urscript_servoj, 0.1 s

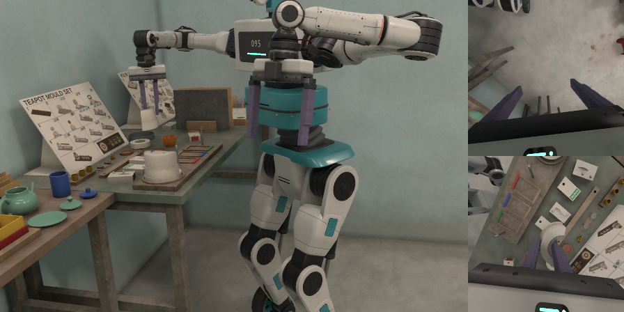R joints 109 81 -102 120 -85 94 -27, 363 -375 172, 0 0 -100, 91 -42 0, 30. L joints 134 83 -118 116 -88 94 -134, 405 421 233, 20 6 -98, -26 97 0, 128. Torso joints 364. Base. Camera 1024 1227 496, -51 -81 -29, -84 55 -6
servoj([1.9048, 1.4131, -1.7879, 2.0880, -1.4750, 1.6434, -0.4667]) # right
rq_move(196) # right
servoj([2.3422, 1.4529, -2.0661, 2.0202, -1.5333, 1.6352, -2.3377]) # left
rq_move(0) # left
set_torso([0.364])
set_base([0.000, 0.000, 0.0000])

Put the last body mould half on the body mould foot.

servoj([1.8943, 1.2600, -1.7957, 2.1051, -1.4438, 1.5904, -0.5491]) # right
rq_move(254) # right
servoj([2.3446, 1.4543, -2.0657, 2.0204, -1.5316, 1.6363, -2.3385]) # left
set_base([0.000, 0.000, -0.0003])
